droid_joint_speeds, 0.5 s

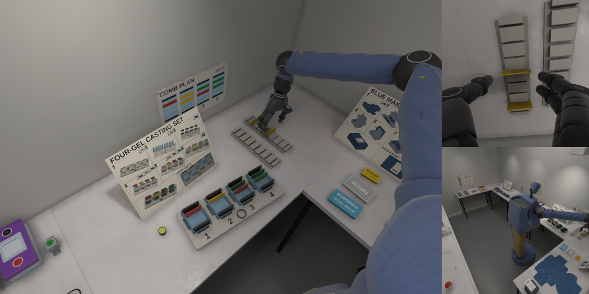R joints 106 55 -127 81 -68 13 27, 807 -597 84, -1 0 -100, 3 100 0, 88, tips 0 -56 176, 15 54 178, -15 55 178. Torso joints 714. Base. Camera 196 169 1001, 51 -38 -77, -55 -83 5

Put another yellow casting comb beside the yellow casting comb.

[-0.05, 0.00, 0.04, -0.01, 0.00, -0.02, -0.01, 0.39, 0.000, -0.006, 0.000, 0.000, 0.006, 0.000, 0.000, 0.004, 0.000, -0.002, 0.000, 0.000, 0.000]
